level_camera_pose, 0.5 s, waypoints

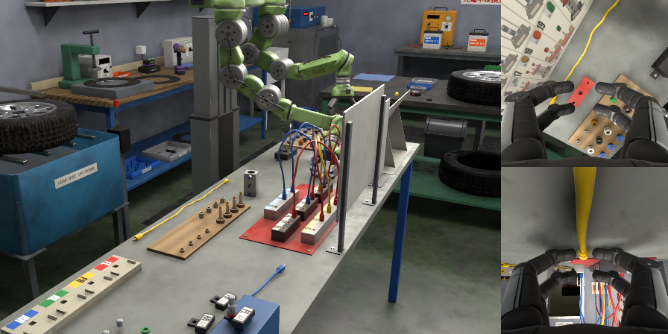R 275 707 1888, -35 61 -71, 90 1 -43, 21, tips 18 -18 130, 18 18 130, -18 19 131, -18 -19 131. L 414 575 2273, 2 98 -17, -99 0 -11, 27, tips 18 22 130, 18 -22 130, -18 -22 130, -18 22 130. Base. Camera 720, 0 34 94, 100 -1 0
R569677722465561429590501457021t500500500i500500500m500500500r500500500 L603644818502598483401500489027t500500500i500500500m500500500r500500500 B500500500

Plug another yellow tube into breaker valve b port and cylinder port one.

R569677722465561429590501457008t500506500i500491500m500491500r500509500 Lt500501500
